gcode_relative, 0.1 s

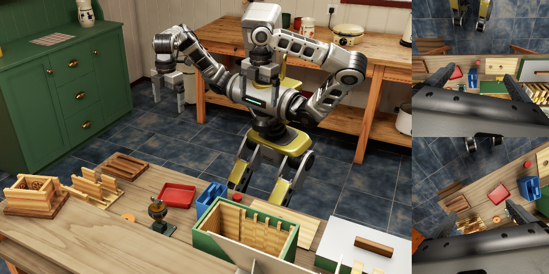R 461 -104 1117, 0 0 -100, 0 100 0, 110. L 305 154 1161, 0 0 -100, 0 100 0, 110. Base. Camera 1212 784 1687, -62 -59 -52, -68 73 -2

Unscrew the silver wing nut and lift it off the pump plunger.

M100 (base) 28.4 0.1 0.9
